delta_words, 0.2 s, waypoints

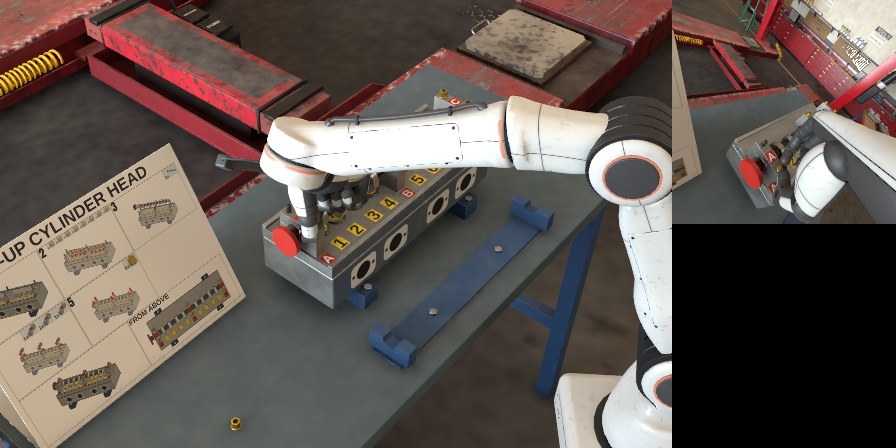R -29 992 1053, 1 100 0, 29 0 96, 1, tips 21 49 155, 26 79 158, 9 63 99, -14 59 88, -31 58 79. Base. Camera 1178, 0 68 73, 100 0 0

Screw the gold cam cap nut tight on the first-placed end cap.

R left 1 close 1t504500500i500500499m500500500r500500500l500500500 B500500500
